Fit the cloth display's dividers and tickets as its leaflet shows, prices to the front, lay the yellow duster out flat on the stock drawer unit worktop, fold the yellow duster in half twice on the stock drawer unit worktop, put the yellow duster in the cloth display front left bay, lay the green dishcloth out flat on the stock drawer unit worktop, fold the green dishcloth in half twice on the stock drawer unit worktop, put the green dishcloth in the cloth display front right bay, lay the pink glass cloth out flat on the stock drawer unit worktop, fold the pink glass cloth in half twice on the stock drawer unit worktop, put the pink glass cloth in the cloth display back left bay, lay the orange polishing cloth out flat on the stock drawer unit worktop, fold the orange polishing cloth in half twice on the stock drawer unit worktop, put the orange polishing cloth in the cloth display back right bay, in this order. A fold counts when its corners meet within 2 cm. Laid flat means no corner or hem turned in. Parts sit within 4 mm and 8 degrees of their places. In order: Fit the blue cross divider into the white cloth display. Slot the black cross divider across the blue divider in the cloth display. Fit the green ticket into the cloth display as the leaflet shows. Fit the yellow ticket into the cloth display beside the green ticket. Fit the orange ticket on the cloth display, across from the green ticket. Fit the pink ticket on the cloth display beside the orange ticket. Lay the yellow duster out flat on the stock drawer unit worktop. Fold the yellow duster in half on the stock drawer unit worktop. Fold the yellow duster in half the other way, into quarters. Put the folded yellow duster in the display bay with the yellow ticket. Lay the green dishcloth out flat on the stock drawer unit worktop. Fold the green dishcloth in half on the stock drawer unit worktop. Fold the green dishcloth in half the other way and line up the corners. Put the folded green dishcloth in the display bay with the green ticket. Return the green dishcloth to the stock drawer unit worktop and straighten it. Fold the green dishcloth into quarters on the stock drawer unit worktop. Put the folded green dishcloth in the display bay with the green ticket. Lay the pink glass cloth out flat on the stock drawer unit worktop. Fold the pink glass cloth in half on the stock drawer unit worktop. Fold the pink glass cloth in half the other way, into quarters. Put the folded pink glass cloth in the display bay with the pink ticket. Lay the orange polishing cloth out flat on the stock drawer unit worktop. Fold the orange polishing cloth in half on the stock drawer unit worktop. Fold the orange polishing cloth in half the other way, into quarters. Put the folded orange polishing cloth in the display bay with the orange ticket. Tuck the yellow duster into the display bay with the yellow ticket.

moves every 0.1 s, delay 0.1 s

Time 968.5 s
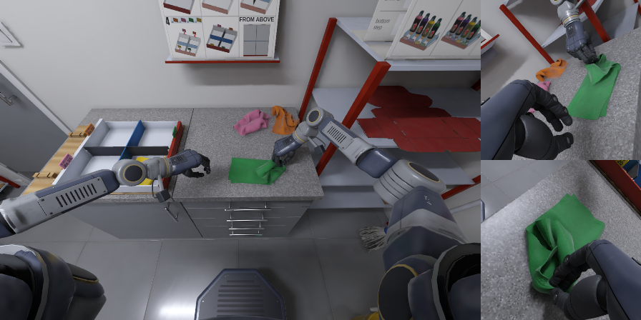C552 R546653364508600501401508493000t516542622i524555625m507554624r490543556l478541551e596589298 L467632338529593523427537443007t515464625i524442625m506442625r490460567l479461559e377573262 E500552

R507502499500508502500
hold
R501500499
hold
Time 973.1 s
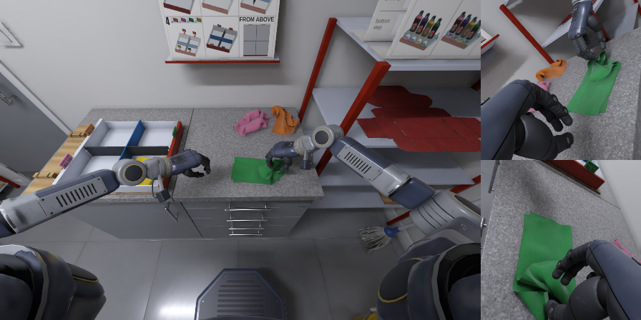C552 R537643352500600500414500551028t515525624i524569625m506568625r490540566l479539560e610591281 L467632338529593523427537443007t515464625i524442625m506442625r490460567l479461559e377573262 E500552

R504502498500518500500t500499500i500501500m499500500
R504503498500518500500t500505499i500498499m500497499
R503503498500518500500t500499500i500501500m501500500
R503503499500518500500i500499500m500501500r500500501
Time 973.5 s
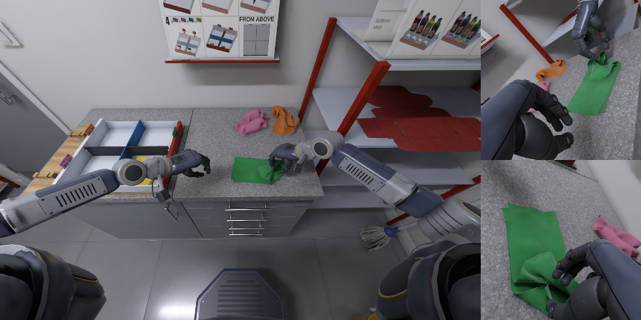C552 R539644352500600500431500573024t515528624i524568625m506566625r490540566l478539559e611593277 L467632338529593523427537443007t515464625i524442625m506442625r490460567l479461559e377573262 E500552

R504504499500518500500i500500501
R504504498500518499500e497508497
R503503498500518500500t500499500i500501500e496508498
R503502499500514500500i500499500
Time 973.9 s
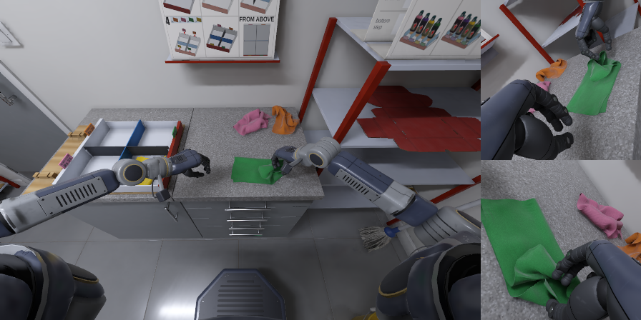C552 R540646352500600500454501589027t515526624i524568626m506568625r490540566l478539559e610597275 L467632338529593523427537443007t515464625i524442625m506442625r490460567l479461559e377573262 E500552

R502502499500509500500m500499500
R501504499501505500500i500499500
R500508499
R500510499500500499500
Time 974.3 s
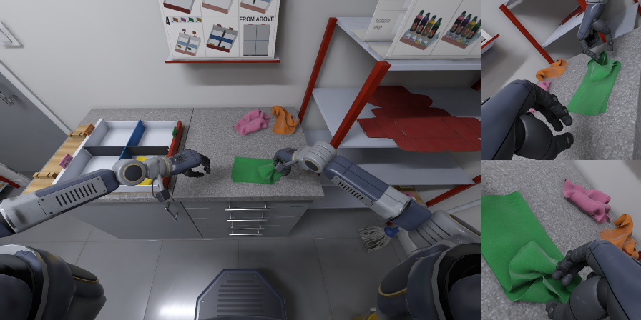C552 R541647352500600500465500594026t515526624i524567625m506567625r490540566l478539559e609599274 L467632338529593523427537443007t515464625i524442625m506442625r490460567l479461559e377573262 E500552

R500509499
R500509499
R500508499
R500505499
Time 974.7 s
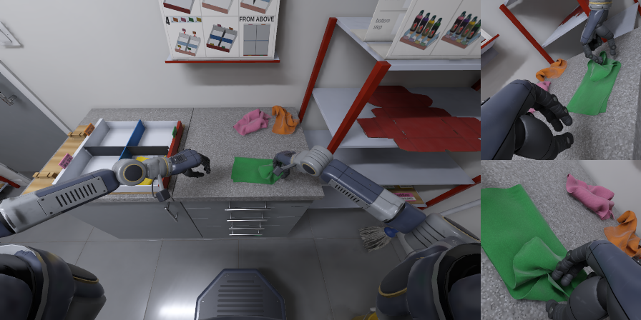C552 R541652352501600500465500594026t515526624i524567625m506567625r490540566l478539559e607602273 L467632338529593523427537443007t515464625i524442625m506442625r490460567l479461559e377573262 E500552

hold
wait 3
Ri500498500m500499500
R500499500t500503500i500495500m500496500
R500499501
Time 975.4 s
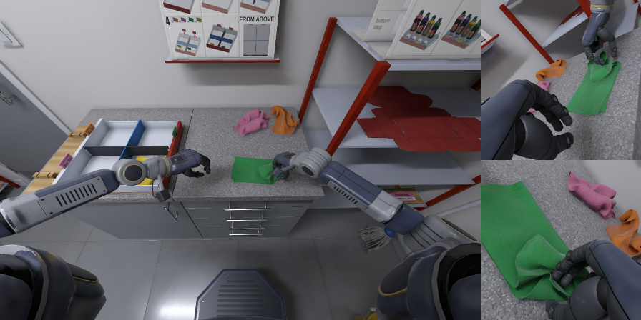C552 R541653352501600500465500594024t515526624i524565625m506566625r490540566l478539559e607602274 L467632338529593523427537443007t515464625i524442625m506442625r490460567l479461559e377573262 E500552

R500499502t500503500i500495500m500496500
Rt500503500i500495500m500496500
R499500500i500495500m500496500
R499500500t500503500i500495500m500496500
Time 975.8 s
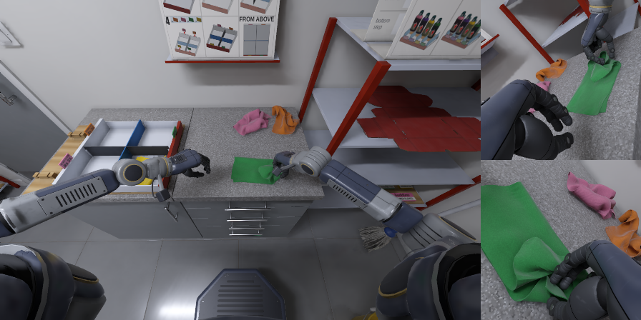C552 R540653353501600500465500594014t515530624i524559626m506560625r490540566l478539559e607602274 L467632338529593523427537443007t515464625i524442625m506442625r490460567l479461559e377573262 E500552

Rt500503500i500495500m500496500
R500499500t500503500i500494500m500496500
Rt500503500i500494499m500496500
Rt500503500i500494499m500496500
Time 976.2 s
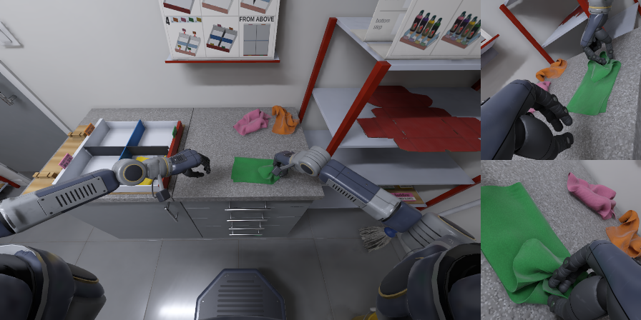C552 R540653353501600500465500594005t515534624i524552626m506555625r490540566l478539559e607602275 L467632338529593523427537443007t515464625i524442625m506442625r490460567l479461559e377573262 E500552

Rt500504500i500495499m500496500
Rm500495500
Rt500504500m500495500
Rt500505500m500495500
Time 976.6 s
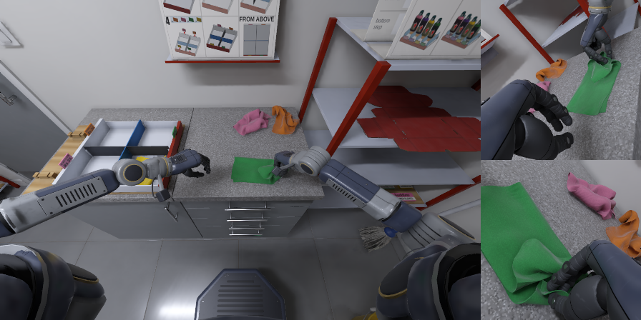C552 R540653353501600500465500594000t515536624i525549625m506550626r490540566l478539559e607602275 L467632338529593523427537443007t515464625i524442625m506442625r490460567l479461559e377573262 E500552

Rt500506500
Rt500507499
Rt500505499i499499500
Rt501510497i498496499m500494497r500500498
R501499499500499501500t501514495i497493498m499492496r500500497l501500497
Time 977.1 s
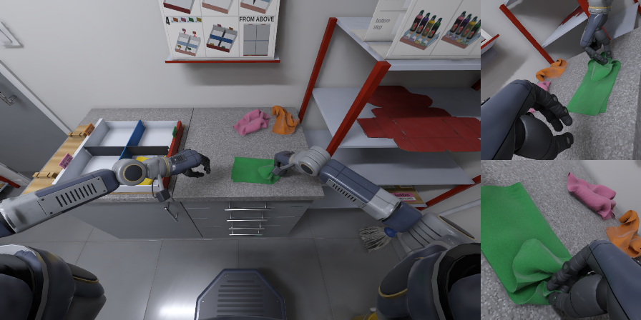C552 R540653353501600500465500594000t515537625i525550626m506549626r490540566l478539559e607602275 L467632338529593523427537443007t515464625i524442625m506442625r490460567l479461559e377573262 E500552

R503496497501496501500t502517494i497492497m499491495
R506493496502492501500r500500497
R509490495503488501500r500500497l501500498
R510489494503486502500l500500498e516482492
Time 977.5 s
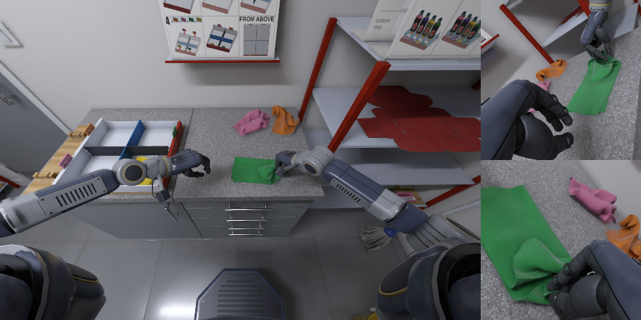C552 R542651353499600502457498590000t515538625i524548625m506548626r490540563l479539556e611599272 L467632338529593523427537443007t515464625i524442625m506442625r490460567l479461559e377573262 E500552

R510492493503485503500r500500497l500500498
R511496493503485503500l500500498
R511498493504486503500r500501497l500501498
R511499492504486503500l500501498
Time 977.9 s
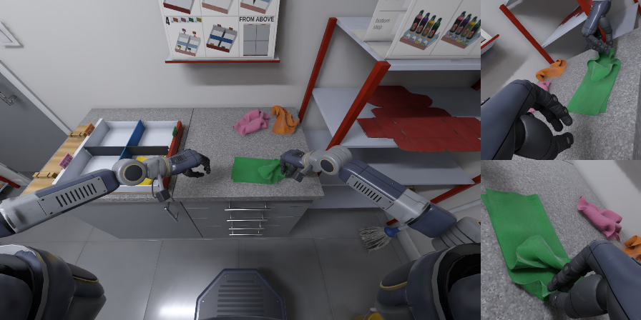C552 R546648350495600506438492578000t515538625i524548625m506548626r490540559l479539554e616593267 L467632338529593523427537443007t515464625i524442625m506442625r490460567l479461559e377573262 E500552

R511499492504486503500r500501498
R510500492504486504500r500501498l500501499
R509501493503485505500l500501499
R510502493503485504500r499501499
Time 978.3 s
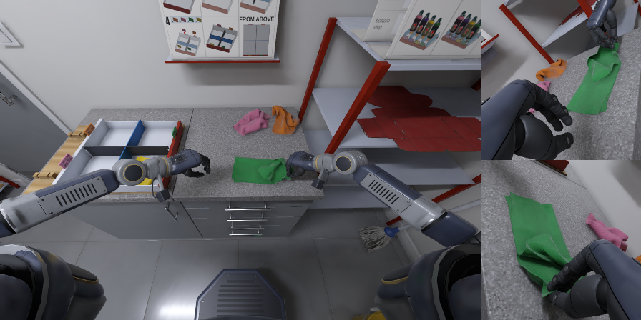C552 R551648347487599510424484563000t515538625i524548625m506548626r490541557l479541552e617594261 L467632338529593523427537443007t515464625i524442625m506442625r490460567l479461559e377573262 E500552

R509504493503486505500r499501499l500501499e495511494
R509505494503486505500
R509506494503486505500r500501499
R508505494503487505500
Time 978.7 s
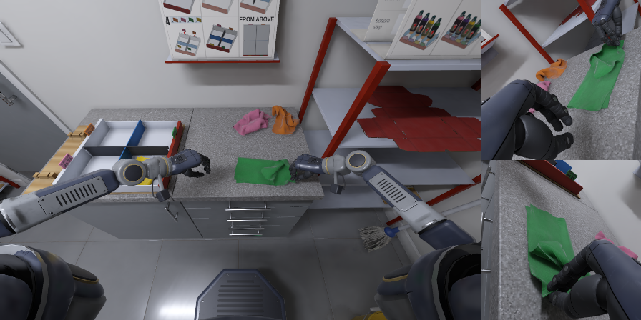C552 R554650345479597511415476547000t515538625i524548625m506548626r490542556l478542551e616598259 L467632338529593523427537443007t515464625i524442625m506442625r490460567l479461559e377573262 E500552

R506504495502490504500
R504502497502493503500
R501501498501497501500
hold
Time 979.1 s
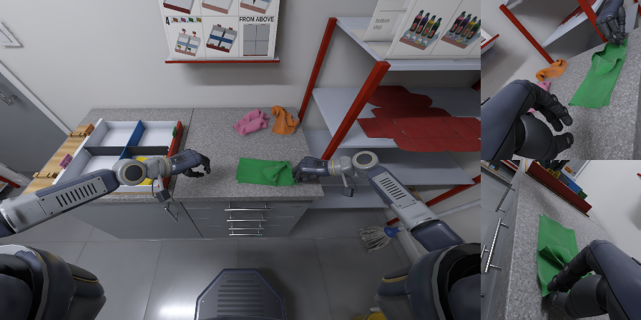C552 R556652344471595511410469532000t515538625i523548625m506548626r490543556l478542551e613602259 L467632338529593523427537443007t515464625i524442625m506442625r490460567l479461559e377573262 E500552

hold
hold
R502501499500500501500
R503503499501500502500t501513496i499496499m499495497r500500502l500499501
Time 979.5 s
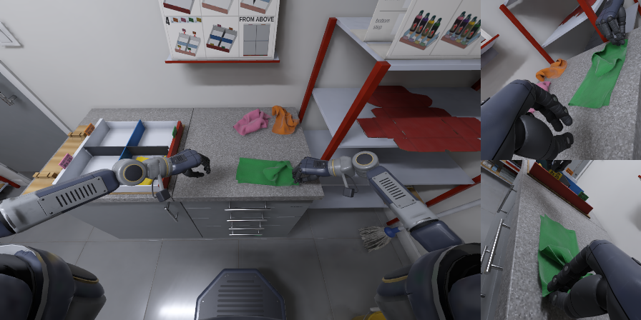C552 R557652343471595510410469532000t515538625i523548625m506548626r490543556l478542551e613602259 L467632338529593523427537443007t515464625i524442625m506442625r490460567l479461559e377573262 E500552

R506504497501500502500t501503498i500505500m500505499r500498506l501497503
R508503496501500502500t500502499i500506500m500506499r500498505l501498507
R510501495t501492500i501515500m500514500r500498507l501499507
R511499495t501497500i501511500m500507500l500500505e503496497
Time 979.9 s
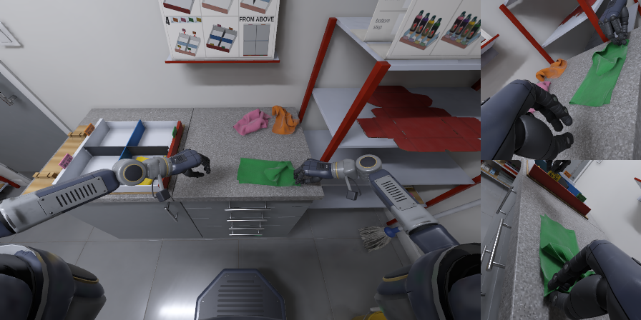C552 R560653342468594512411466531002t515538624i524554625m506555625r490540562l479539557e612604256 L467632338529593523427537443007t515464625i524442625m506442625r490460567l479461559e377573262 E500552

R509498496t501490500i500513499m500511500r500500504l500500502
R506498497t500493500i499507500m500507500l500500501
R503499498
hold
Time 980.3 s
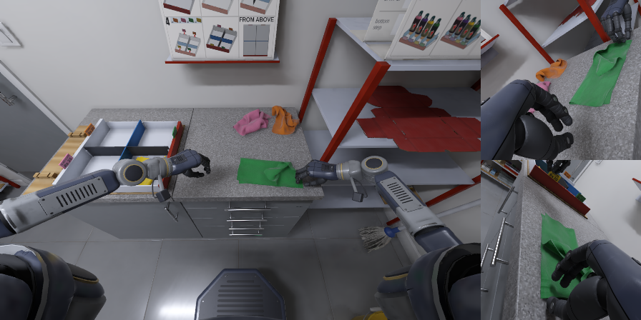C552 R563653341468594512411466531023t515528624i523566625m506566625r490540566l479539559e613603255 L467632338529593523427537443007t515464625i524442625m506442625r490460567l479461559e377573262 E500552

hold
hold
R500498499 L507501498501499499500t500501500i500499500m500499500
R501496498500501500500 L516502496t500504500i500496500m500497500e503495514
R502495498 L521501495502499498500e507530499
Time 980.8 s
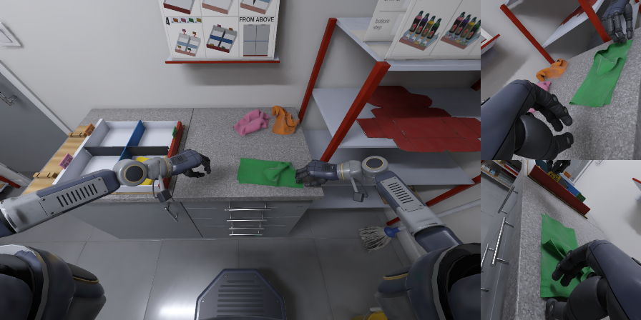C552 R563653341468594512411466531024t515527624i523567625m506566625r490540566l479539559e614603255 L469633338530592524428538442008t515464625i524442625m506441625r490460567l479461559e378572265 E500552

R502494499 L520501496502498498500i500498500e510549488
R501493498500501500500 L519501497502497498500i500499500m500499500
R501493498 L523502496502498498500t500502500i500498500m500498500
R502493498500501500500i500499500m500499500 L529504495503497497500t500501500i500499500m500499500
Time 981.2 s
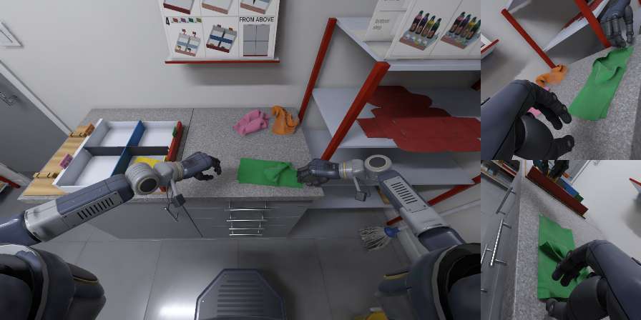C552 R564651341468594512412466533024t515527624i523567625m506566625r490540566l479539559e614602254 L479634337532591527431542441014t515468625i524439625m506439625r490460567l479461559e383592261 E500552

R503491498500502500500 L532504496503497497500t500503500i500497500m500497500
R505491497500503500500t500502500 L533505497503497497500t500501500i500499500m500499500
R506490496500504501500t500504500i500499500m500499500 L533506498503497498500t500503500i500497500m500497500
R506489495501504501500t500501500 L532507499503497498500t500501500i500499500m500499500
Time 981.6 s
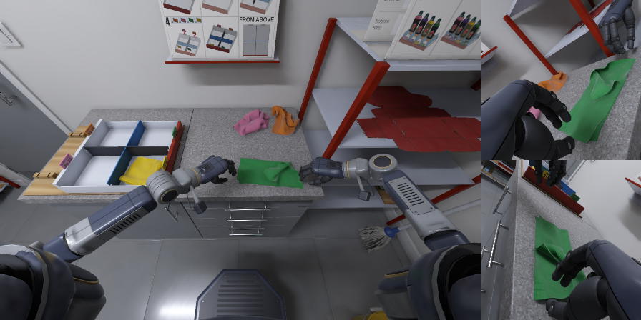C552 R566647340469594513413466536023t515528624i523566625m506566625r490540566l479539559e615601251 L493636336535588532435547440019t515470625i524436625m506436625r490460567l479461559e399614257 E500552

R507489495501504501500t500502500m500499500 L531508499503497498500t500503500i500497500m500497500
R507489495500504501500 L531508499502497498500t500501500i500499500m500499500
R507489495500505501500t500502500e504495489 L531508500502497498500t500503500i500497500m500497500
R508490495501505501500t500506498i500497499m500497499r500500499l500500499 L532508500503497498500t500501500i500499500m500499500
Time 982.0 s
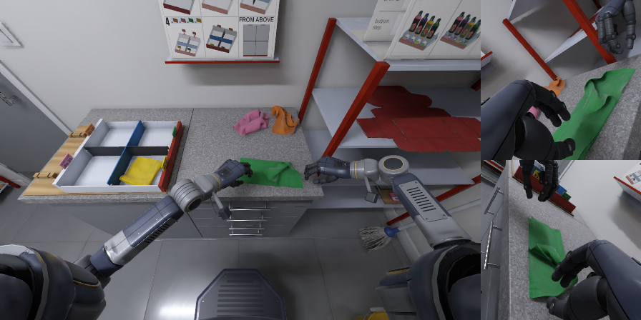C552 R569642339468593516416464542019t515531624i523565625m506565625r490540566l479539559e616600246 L507639337536586536440551439023t515472624i524434625m506434625r490460567l479461559e416626253 E500552

R508490494501504501500t500502500i500496500m500496500r500500501l501500500 L532508499503498498500t500503500i500498500m500497500
R507489494500504501500t500503500i500499500m500499500r500499500 L531508499502498498500t500501500m500499500
R505490496500504500500t500497501r500500501l500500501 L525507499502497498500t500502500i500498500m500498500
R503493497501503500500t500499500i501500500m500499500 L518505498
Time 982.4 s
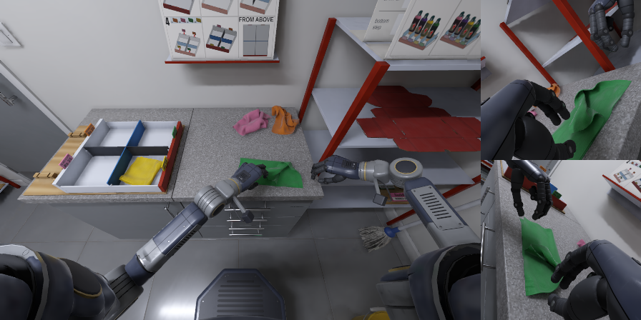C552 R572638337468593519420463547013t515534624i523563625m506562625r490540566l479539559e616599241 L521643337536584540443554438028t515474624i524432625m506431625r490460567l479461559e433632248 E500552

R501496498t500505498i500497499m500496499r500500499l500500499 L509503499501499499500
Rt500501500i500497500m500498500r500500499l500499500
Rt500503500i499500500l500500499
Rt500506498i499498499m500498499r500501498l500500498 L499499499
